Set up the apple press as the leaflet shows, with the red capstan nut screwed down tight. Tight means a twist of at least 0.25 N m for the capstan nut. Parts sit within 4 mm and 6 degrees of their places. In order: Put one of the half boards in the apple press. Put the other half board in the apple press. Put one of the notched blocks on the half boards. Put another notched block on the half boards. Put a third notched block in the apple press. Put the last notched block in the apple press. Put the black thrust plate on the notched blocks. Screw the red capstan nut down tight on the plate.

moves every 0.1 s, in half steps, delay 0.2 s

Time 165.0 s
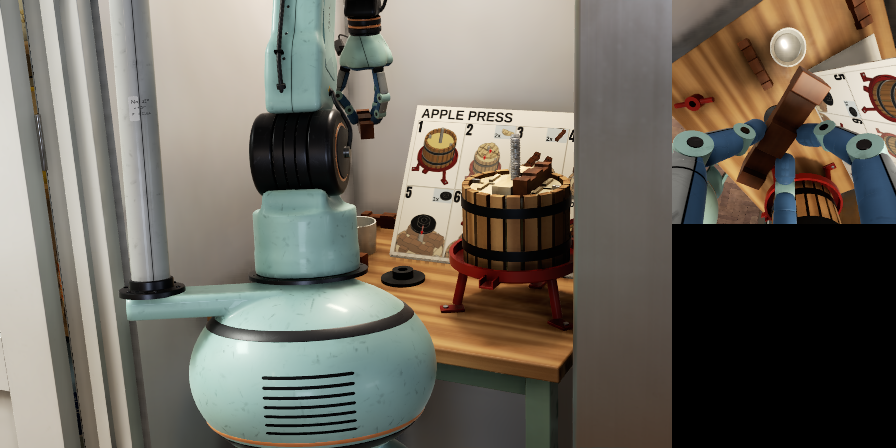C517 R510601745500600501600500492026t500475647i516510645m484510645e490503667

R574498395497548501500
R578498399498536499500
R581502403498522499500
R585504404
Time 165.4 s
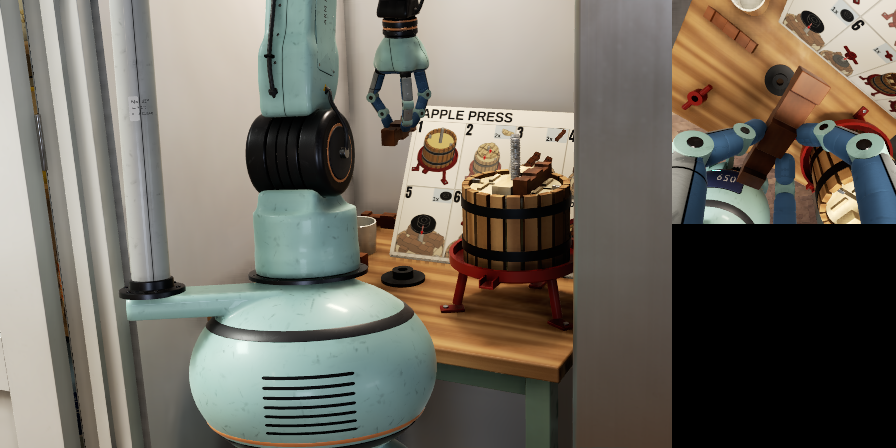C517 R528600720499600501589501455027t500475647i516510645m484510645e489497654

R588508408498502499500
R589512411
R583518419
R576522429
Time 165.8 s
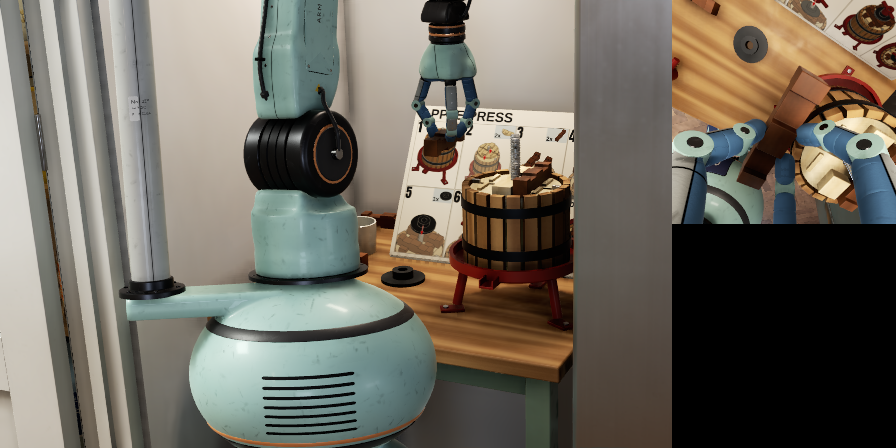C517 R545602702499600501588502452027t500475647i516510645m484510645e490496649

R560528450
R539530472
R518520489
R506506496
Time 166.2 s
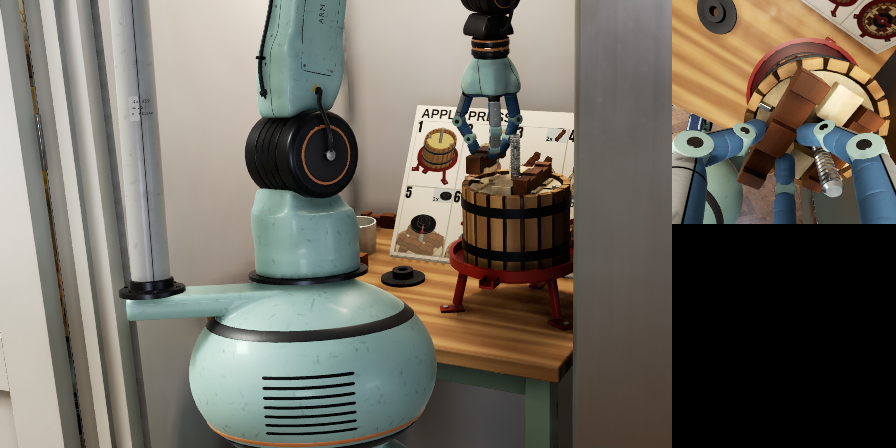C517 R557607691499600501588502453027t500475647i516510645m484510645e496497651

hold
hold
hold
R502504501
R504510500500502500500
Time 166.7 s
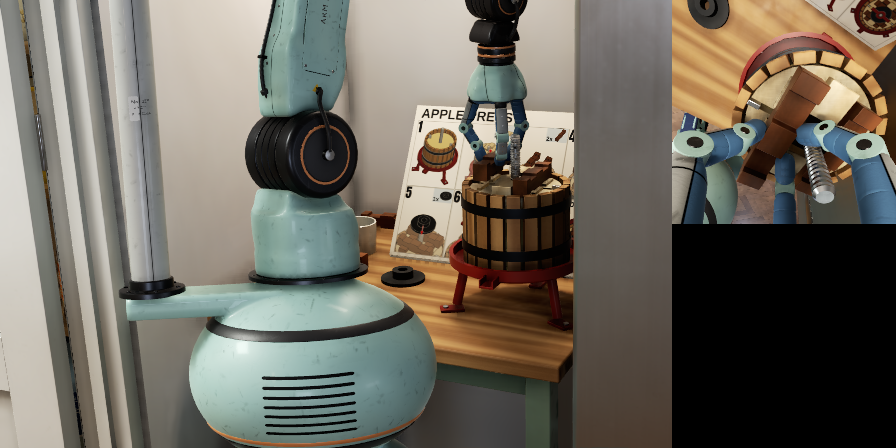C517 R558608691499600500588501453027t500475647i516510645m484510645e496498651

R504512500
R505510498502502501500
R506508496
R507506494
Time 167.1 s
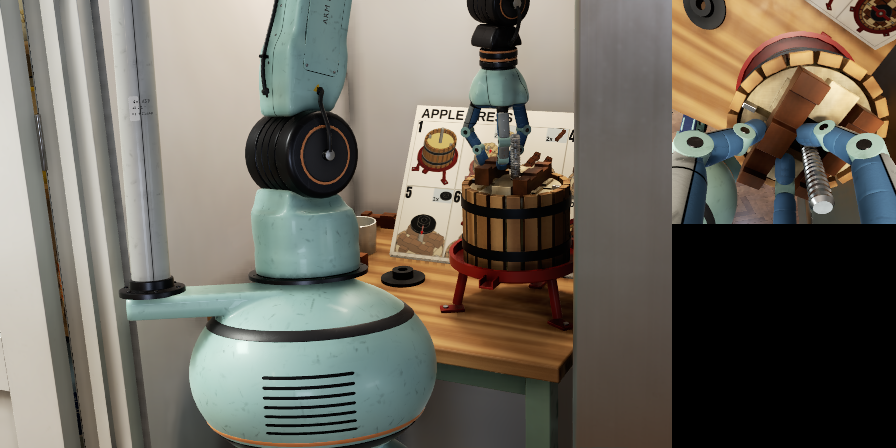C517 R559610690499600501587502451027t500475647i516510645m484510645e498498652

R509504495
R505506498
R503510499
R500510500
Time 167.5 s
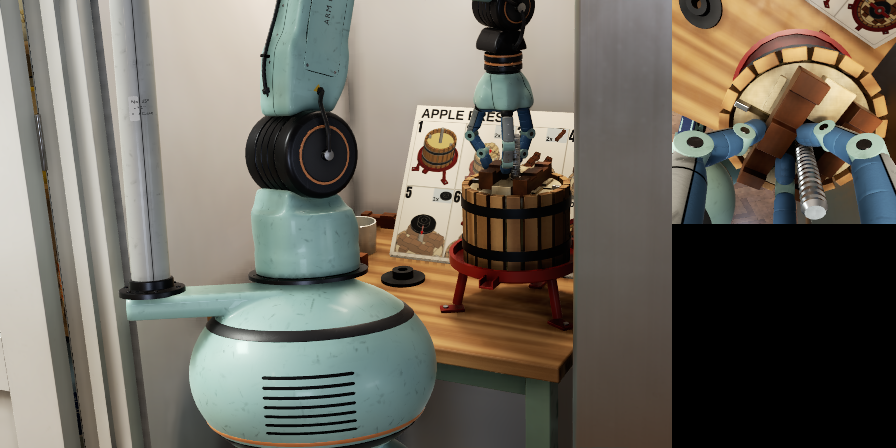C517 R560612690499600501587502452027t500475647i516510645m484510645e500499653

R497510501
hold
R500502500
R500500500
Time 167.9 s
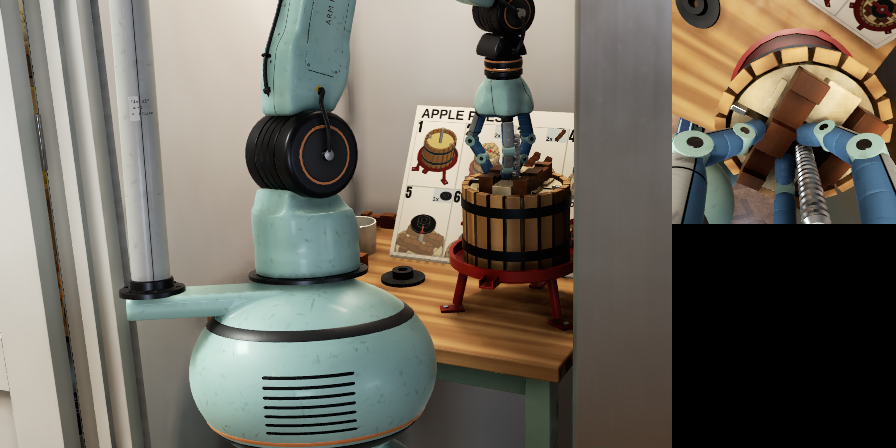C517 R560613690499600501587502452027t500475647i517510645m484510645e500499653

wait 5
Rt500505499i500498500m500497500
R501500498t500501500i500499500m500499500
Rt500498500i502501500m498501500
Rt500496500i504502500m496502500
Rt500496499i505502500m495502500
Rm496502500
Rt500499500i504502501m496502501
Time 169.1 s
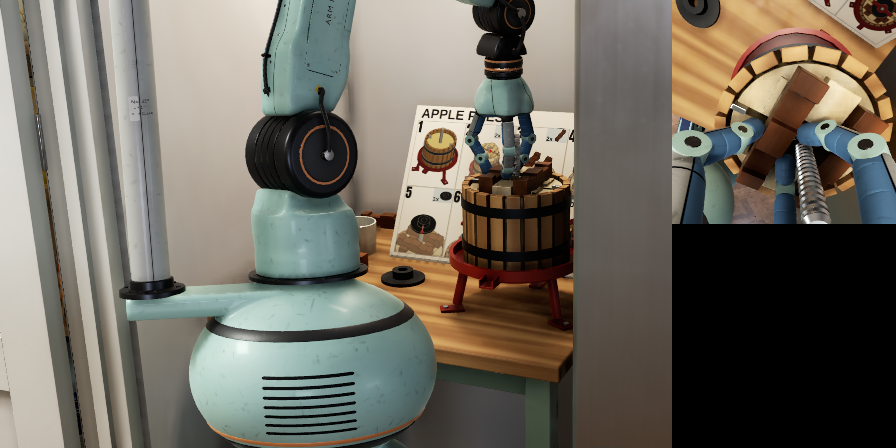C517 R560613689499600501587502452032t500471647i519512645m482512645e500499653

Rt500501500i504502501m496502501
Rt500501500m496502501
Ri503502501m495502501
R500498500i503502501
R500496500i503502501m496502501
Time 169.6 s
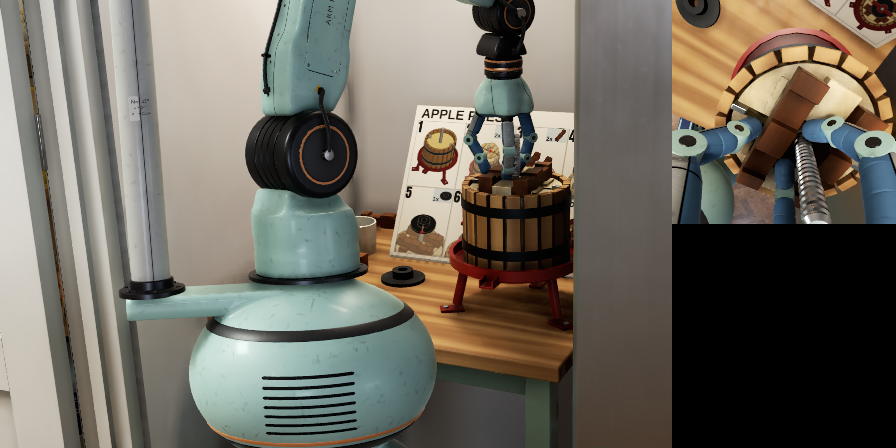C517 R560613689499600501587502452039t500470647i523514646m477514646e500499653

R500492500t500499500i505502501m494502502
R500486500i502501500m498501501
R497476503
R489458510500498500500
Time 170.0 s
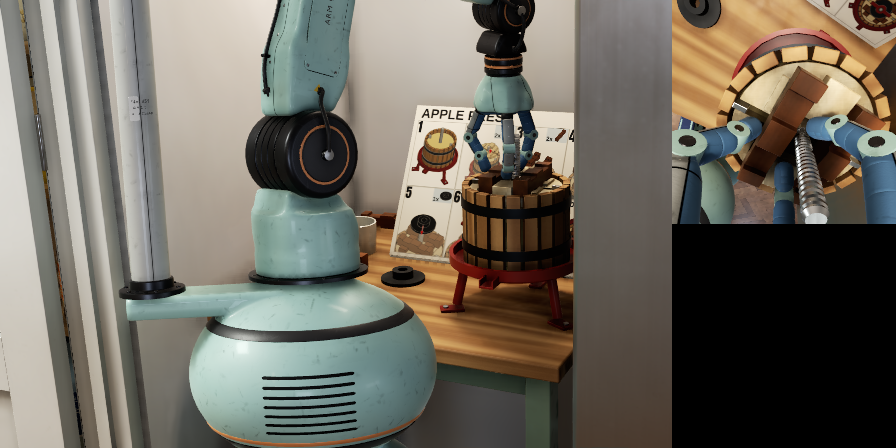C517 R560611690499600501587502452046t500470647i527516647m472516647e499498653

R471448526500496500500
R446446548500494500500
R426454567500492500500
R416466580501490498500
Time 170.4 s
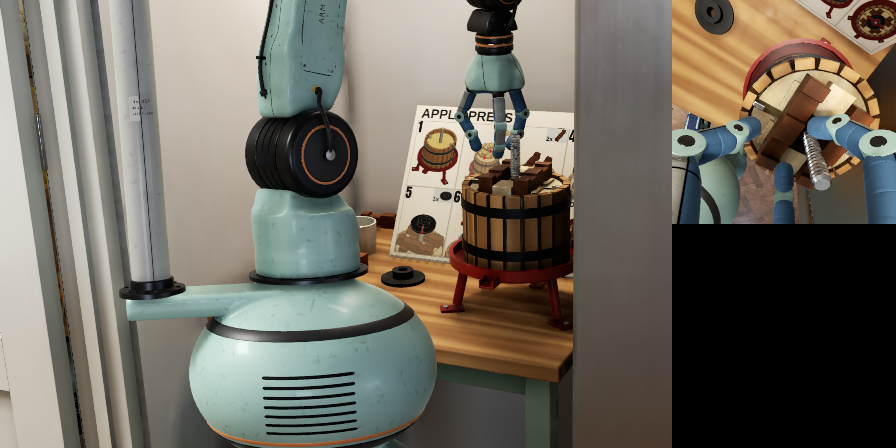C517 R553601695499600501589501454046t500469647i527516647m473516647e492496649

R411480589503488499500
R409490595502486501500
R412496598502486501500
R416504603504486500500
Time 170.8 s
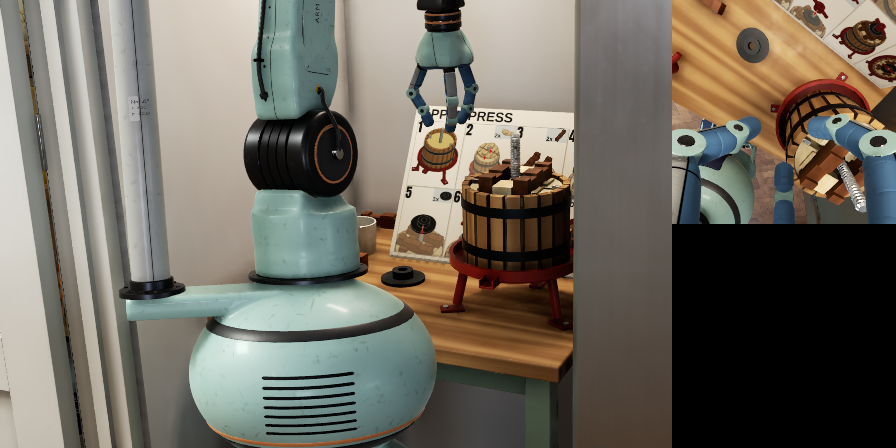C517 R534596714501600502592500462046t500469647i527516647m473516647e488496649

R423510603504484500500
R429516608503482499500
R438522613503484499500
R445528618504484500500
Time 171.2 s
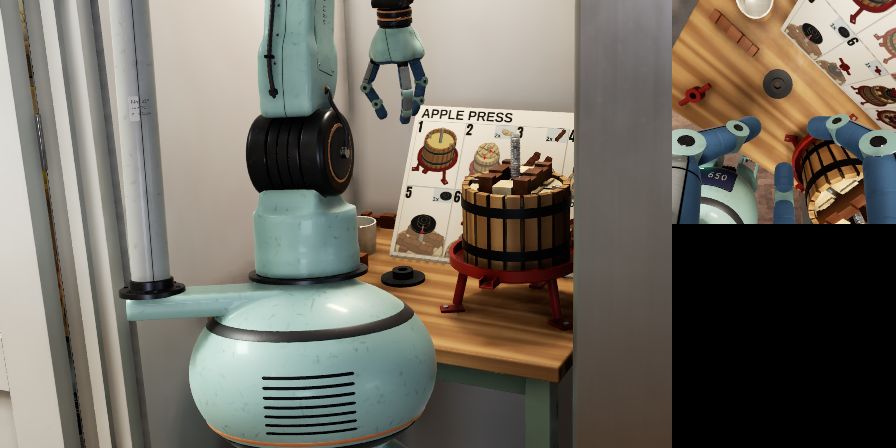C517 R517597736502600503596499473046t500469647i527516647m473516647e489499659

R457534619504482500500
R468542619503482499500
R481552621503482499500
R493562618503484499500
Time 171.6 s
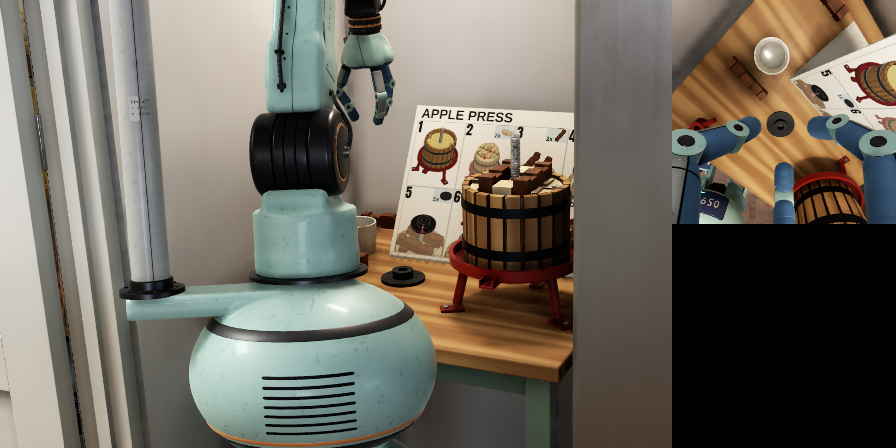C517 R507604761503600504599498485046t500469647i527516647m473516647e490510679

R504574612503484499500
R513584602505484498500
R519594594505486498500
R527604582503488497500
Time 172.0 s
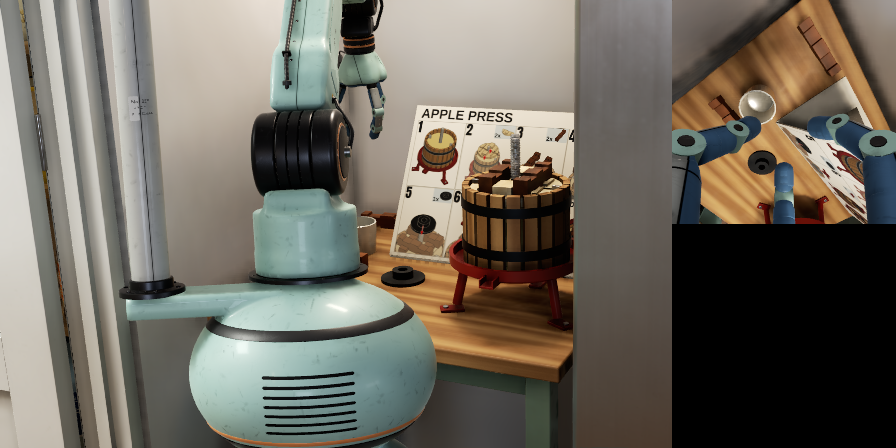C517 R507618785503600505600497497046t500469647i527516647m473516647e492530700

R529608568503488499500
R529610553503490499500
R527598538503494499500
R522576525503496499500
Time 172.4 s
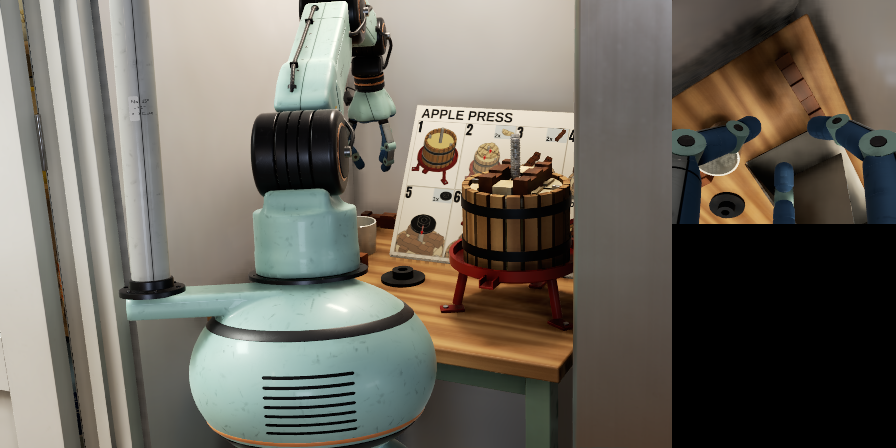C517 R512643801504600506600496506046t500469647i527516647m473516647e496556713

R516554514
R508524506
hold
hold
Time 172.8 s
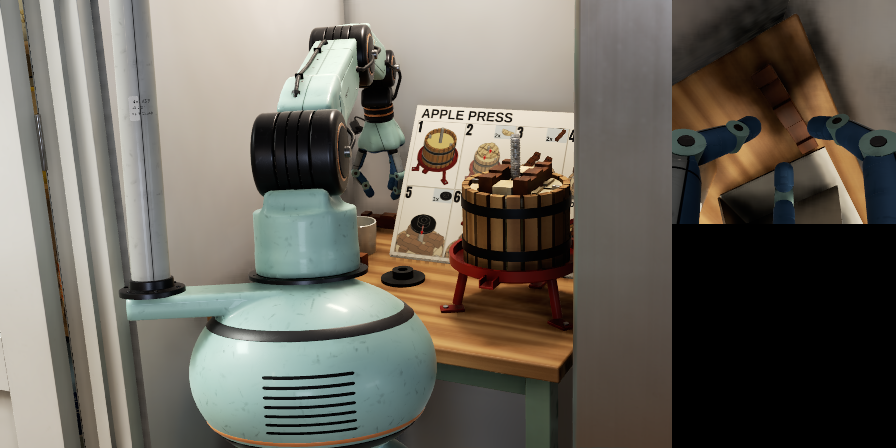C517 R515652804504600507600496507046t500469647i527516647m473516647e498569716

R500502500
hold
R500502500
R500514500
